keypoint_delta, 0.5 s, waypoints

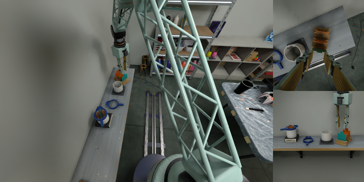R -124 637 760, 1 100 -1, 59 0 81, 44. Camera 802, 0 78 62, 100 0 0

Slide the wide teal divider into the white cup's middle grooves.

R504548502496501503497501502
